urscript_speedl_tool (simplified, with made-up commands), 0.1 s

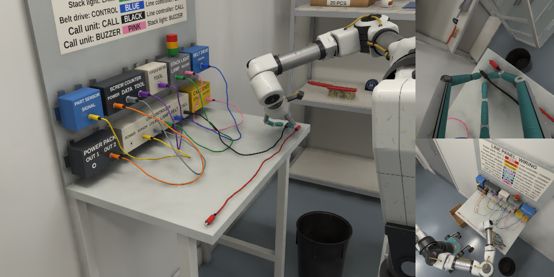R 254 554 1352, 33 64 69, -27 77 -58, 18, tips 0 -16 200, 13 7 199, -14 8 199. Base. Camera 584, -2 41 91, 100 4 0

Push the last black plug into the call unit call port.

speedl(in_tool([-0.008, -0.031, 0.045, 0.00, 0.00, 0.00]), a=5)
rq_move(228)
set_thumb([0.000, 0.000, 0.000])
set_index([0.000, 0.000, 0.000])
set_middle([0.000, 0.000, 0.000])
set_base([0.000, 0.000, 0.00])
